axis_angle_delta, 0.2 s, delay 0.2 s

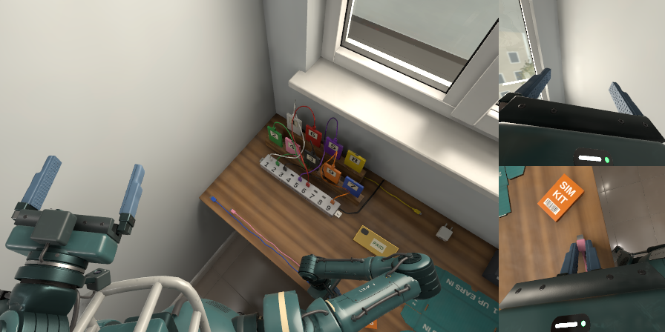R 113 -375 16, -43 -36 -83, -65 76 0, 15. L 323 -1 802, 97 -20 -11, 22 95 21, 110. Base. Camera 120 -249 1142, 43 8 -90, -13 -98 -15

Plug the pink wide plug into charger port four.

right position: 0.6 0.0 1.1; rotation: 0.60 0.79 -0.13 0.4; gripper: 0.0
left position: 0.0 0.0 0.0
base: 0.0 0.0 0.0
